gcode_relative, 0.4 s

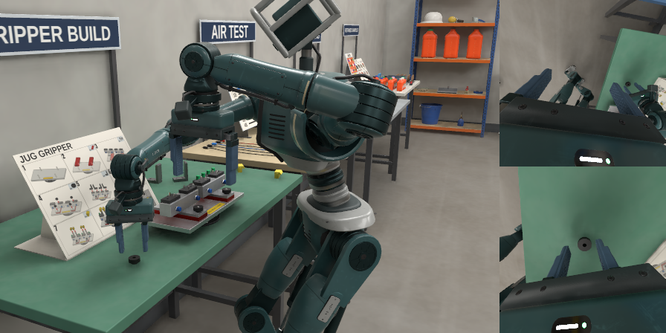R 514 85 48, -2 2 -100, 98 -18 -2, 48. L 381 383 316, 0 0 -100, 71 -71 0, 110. Base. Camera 532 1264 578, -25 -93 -27, -96 26 0

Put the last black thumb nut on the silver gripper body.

T1 G91 G1 X0.7 Y-6.0 Z-21.9
